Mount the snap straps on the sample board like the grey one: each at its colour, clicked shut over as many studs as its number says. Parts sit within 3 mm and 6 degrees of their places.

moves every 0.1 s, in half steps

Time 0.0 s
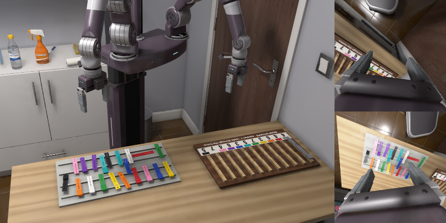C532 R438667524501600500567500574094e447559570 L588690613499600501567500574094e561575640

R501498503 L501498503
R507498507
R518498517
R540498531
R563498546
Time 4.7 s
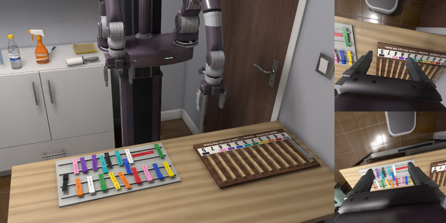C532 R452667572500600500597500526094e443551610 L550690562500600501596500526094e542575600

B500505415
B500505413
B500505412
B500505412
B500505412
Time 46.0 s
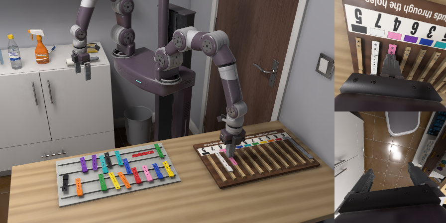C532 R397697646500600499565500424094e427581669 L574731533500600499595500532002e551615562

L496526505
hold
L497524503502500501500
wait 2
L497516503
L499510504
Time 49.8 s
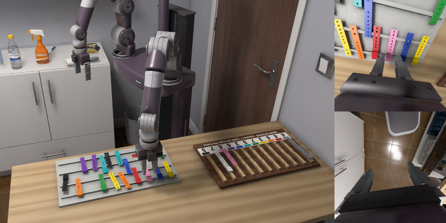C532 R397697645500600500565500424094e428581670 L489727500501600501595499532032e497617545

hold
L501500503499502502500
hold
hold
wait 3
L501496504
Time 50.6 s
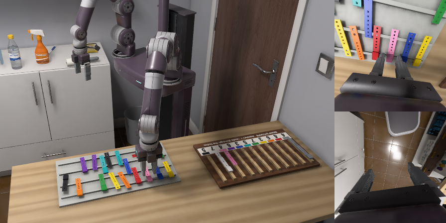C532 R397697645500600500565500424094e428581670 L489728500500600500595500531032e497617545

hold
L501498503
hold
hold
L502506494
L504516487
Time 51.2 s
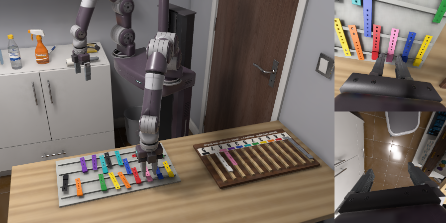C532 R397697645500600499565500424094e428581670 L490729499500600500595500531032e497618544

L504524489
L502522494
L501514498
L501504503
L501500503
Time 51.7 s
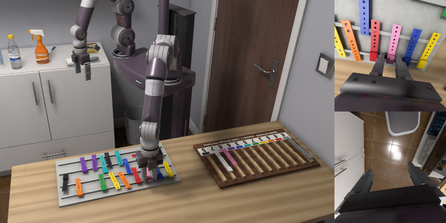C532 R397697645500600500565500424094e428581670 L490733498500600500595500531032e497623542

hold
L499498502500498500468
hold
hold
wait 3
L501482503
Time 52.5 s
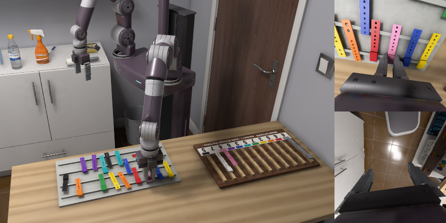C532 R397697645500600500565500424094e428581670 L490734498500600500595500532019e497623542

L503466503
L522454505
L544454508
L574466511
L599482513
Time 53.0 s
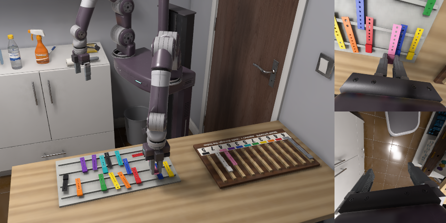C532 R397697645500600500565500424094e428581670 L499724499500600500595500532019e503615545

L611494515
L613498514
L615500516
L615500516
L615500516
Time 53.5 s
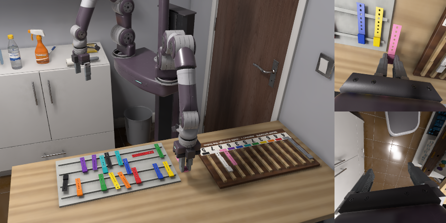C532 R397697645500600500565500424094e428581669 L528724502499600500595501532019e520614547

L613498516
L613500516
L613500516
L613500516
L613498516
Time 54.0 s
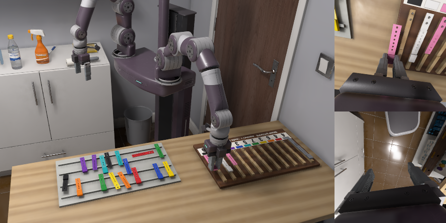C532 R398697645500600499565500424094e428581669 L557724505499600500595501532019e537617550

L611500515
L605500513
L586504513
L566506511
L538506506499500496500
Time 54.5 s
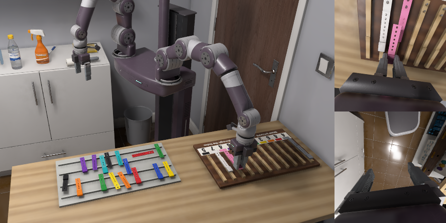C532 R398697645500600499565500424094e428581670 L581725508499600500595501532019e550624553

L516506503
hold
hold
hold
hold
L500498500
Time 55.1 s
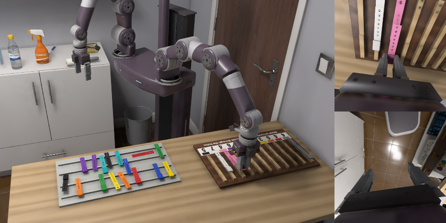C532 R398697645500600499565500424094e428581669 L583726509500600500595500532019e551625553

hold
hold
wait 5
L497508501
L497518501501500503500
L499522502
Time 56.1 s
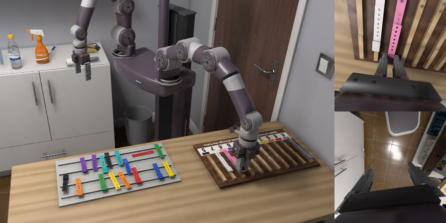C532 R398697645500600499565500424094e428581669 L583729508499600501595501532019e551627552

L499518502
L499510502
L499504502498500499510
L499500502500500500509
hold
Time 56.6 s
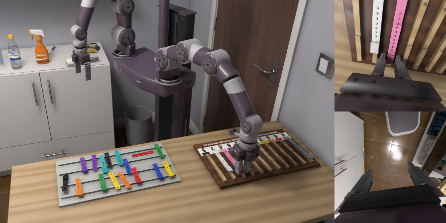C532 R398697646500600499565500424094e428581669 L583731508499600501595501532028e552630552

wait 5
L497498501
hold
hold
hold
L499486502
L498478506
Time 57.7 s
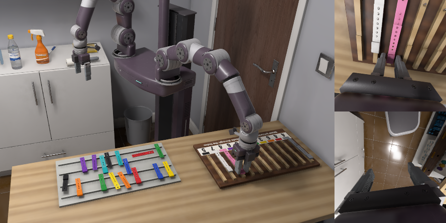C532 R398697645500600500565500424094e428581669 L583730508499600501595501532028e552629552

L493478523
L485488541498500499481
L481494551
L483500551
Re502500501 L487504540e503478509
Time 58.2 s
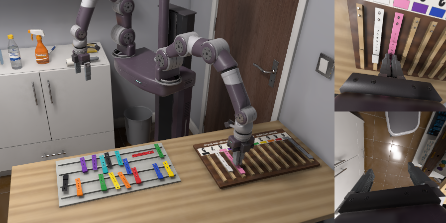C532 R398697646500600500565500424094e428581669 L579728519499600500595501532008e550620557

L491506527
L496506513
L498506506
L497510503
L497516503
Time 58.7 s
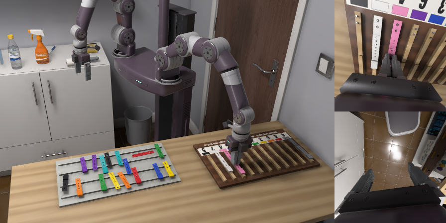C532 R398697645500600499565500424094e428581670 L578730521499600500595501532008e551619557

L497520501
L499526502
L497528503
L497528503
hold
hold
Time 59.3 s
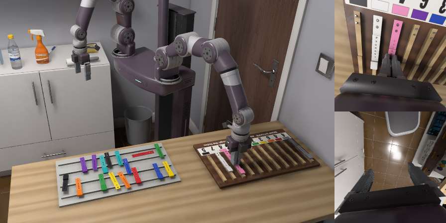C532 R397697646500600499565500424094e428581669 L578731521500600500595500532008e551621556

L497510503
L495494503502500501503
L478472503
L453456504
L419460503498502499500
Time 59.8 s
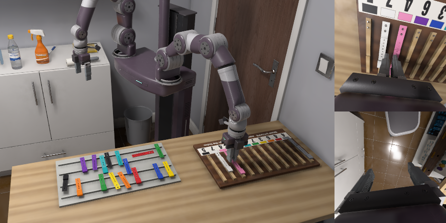C532 R398696645500600500565500424094e428581670 L572725521500600500595500532011e548615557

L394476501
L382490500499502502500
L380498499
L382500502501502503500
L379498503499504502500
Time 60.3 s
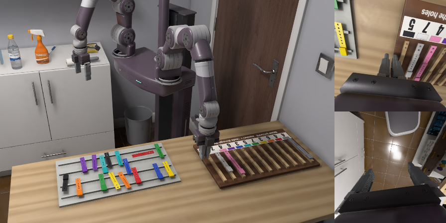C532 R398697645500600500565500424094e428581670 L542724522500600500595500530011e531607555

L377498502
L378500500499502502500
L380500499
L380500501501502503500
L379498503
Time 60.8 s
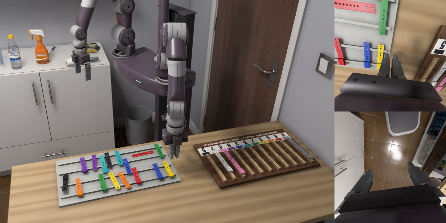C532 R397697645500600500565500424094e428581670 L511724522500600500596499528011e512604554

L377498502499504502500
L377498502
L380498501
L378498500499502502500
L378498500
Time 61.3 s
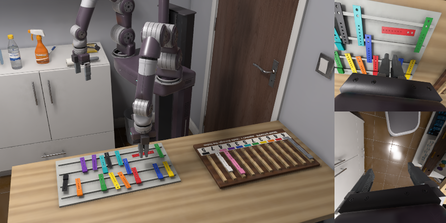C532 R397697645500600500565500424094e428581670 L480724522501600500597499526011e492605554

L380498501501502504500
L379498503501502504500
L379498503499504502500
L378498500
L380500501499502502500
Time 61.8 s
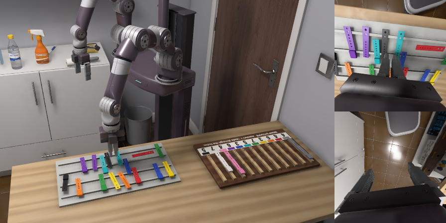C532 R397697645500600500565500424094e428581670 L449724522501600500597499524011e474611557

L386500503
L407508501499502502500
L432514501
L462516500
L485512499
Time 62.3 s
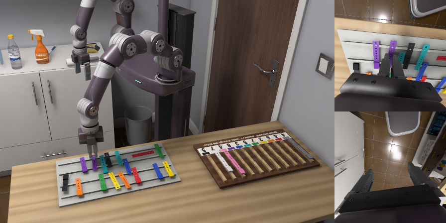C532 R397697645500600499565500424094e428581670 L431727522501600500597499523011e462619559

L498506499
hold
hold
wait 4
L504498501
hold
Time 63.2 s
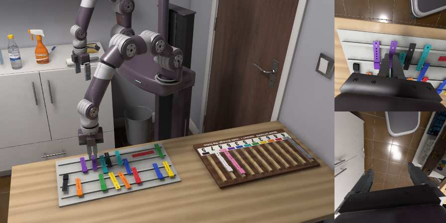C532 R397697645500600499565500424094e428581670 L431728522500600500597500523011e462620558

hold
hold
L503510505
L503520509
L504522508
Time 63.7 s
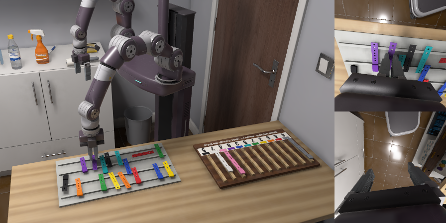C532 R397697645500600499565500424094e428581670 L431731523500600500597500523011e462621558

L503518505
L503514503
L501508503
hold
hold
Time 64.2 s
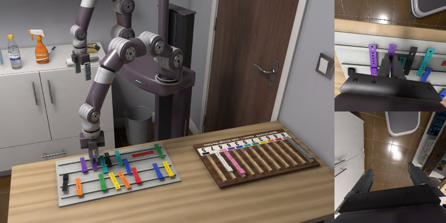C532 R397697646500600499565500424094e428581670 L432733523500600500597500523011e461623558

L502500501501500503489
hold
L502500501500500500500
hold
hold
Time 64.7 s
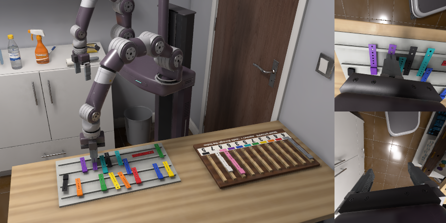C532 R397697646500600499565500424094e428581670 L432733523500600500597500523002e461623557

hold
L499484502
L504468501
L524456504
L549456505
L579468509500498500500
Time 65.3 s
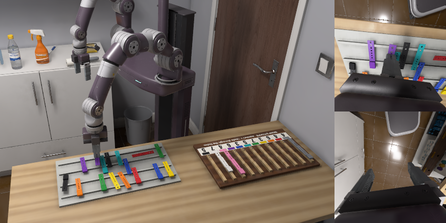C532 R397697645500600499565500424094e428581670 L436726523499600500597501523002e465615559

L602482510
L615492510501498498500
L616498510501498498500
L615500510501498498500
L615500510
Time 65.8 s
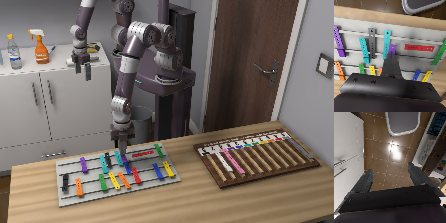C532 R397697645500600499565500424094e428581670 L464724526499600500597501525002e481606558

L616500510499498497500
L616500512
L616500512501498498500
L616500510501498498500
L616500510501498498500
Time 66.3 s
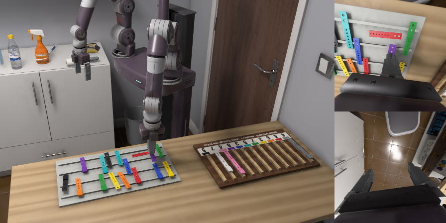C532 R397697645500600499565500424094e428581670 L494724528499600500597501526002e499603557

L616500510499498497500
L616500512499498496500
L616500512501498496500
L616500512501498498500
L616498510501496498500
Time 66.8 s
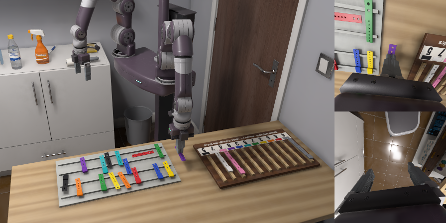C532 R397697645500600499565500424094e428581670 L523724531499600500596501528002e519603558

L616498512
L616500512
L618500513499498497500
L616498510
L616498512501498496500
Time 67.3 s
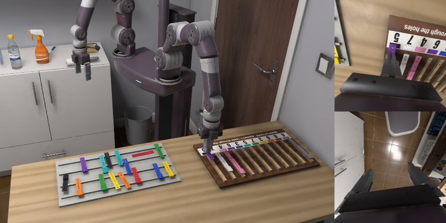C532 R398697645500600499565500424094e428581670 L553724534498600500595502530002e537605562

L616500512501498496500
L614500512
L608500510501498498500
L587506509
L565510508
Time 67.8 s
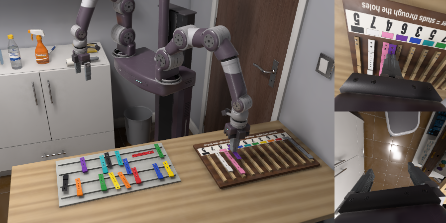C532 R398697645500600499565500424094e428581670 L580725536499600501595501531002e552611565

L537512504
L514510502
L502506501
hold
hold
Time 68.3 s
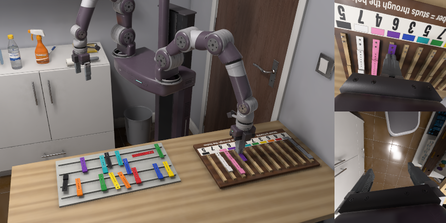C532 R398697645500600499565500424094e428581670 L585728536500600501595500531002e555614566

hold
hold
hold
hold
L497498501
hold
L497498501
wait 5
L497506503
L495516503498500499500
L495522503
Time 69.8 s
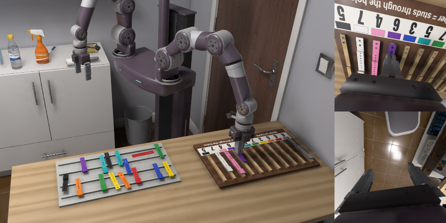C532 R398697646500600499565500424094e428581670 L584729537500600500595500531002e555615565

L497522503
L497520503
L497522503
L495524503
L494526504503500503500
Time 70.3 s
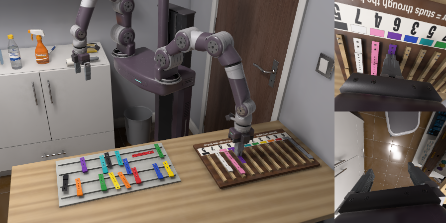C532 R397697646500600499565500424094e428581669 L584731537501600498595500531002e556617565

hold
hold
L495518503
L497512503
L497506503
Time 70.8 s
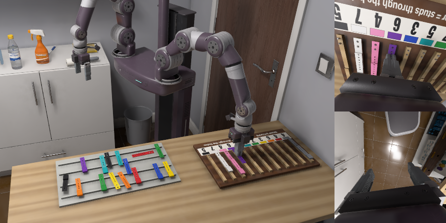C532 R397697646500600499565500424094e428581670 L584731537500600499595500531002e556617565

L497500501
L497498501
L497498501500500500510
L497498501500500500509
hold
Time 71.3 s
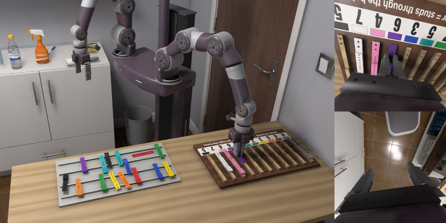C532 R398696645500600499565500424094e428581670 L584731537500600500595501531011e556617565

hold
hold
hold
L499482502
L496468501500500500521
L477462499
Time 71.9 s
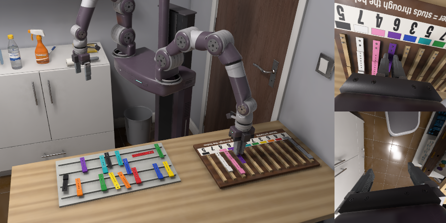C532 R398696645500600500565500424094e428581670 L584728537500600500595501531029e555614566

L453466495
L424478488
L401490482
L388498483
L386500482499498502500
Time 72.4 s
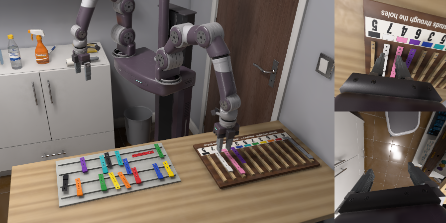C532 R398697645500600500565500424094e428581670 L564723533500600500595500531032e543606563

L385500484
L387500484
L388500483
L386500482
L385500484
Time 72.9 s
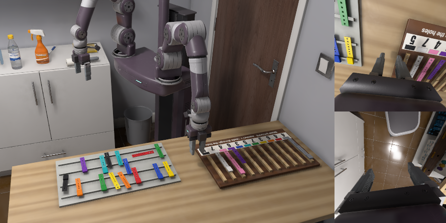C532 R398697645500600500565500424094e428581670 L535724529500600500595500532032e525604558

L385498484
L385498484
L386498482
L388500483
L385500484
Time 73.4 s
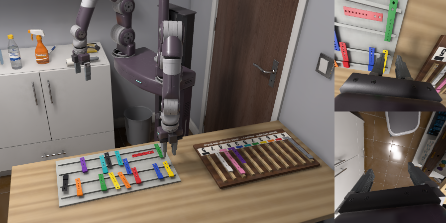C532 R397697645500600500565500424094e428581670 L506724524501600500595499532032e507604555

L385498484
L387498484
L388498483499498504500
L387500484
L385500484
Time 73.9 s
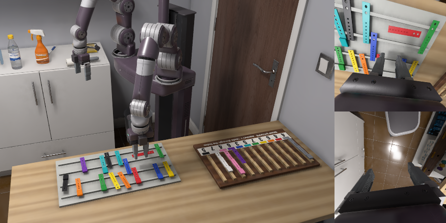C532 R397697645500600500565500424094e428581670 L477724520501600500594500533032e489607555

L386498482501500503500
L388498483
L387498484
L387498484
L388498483
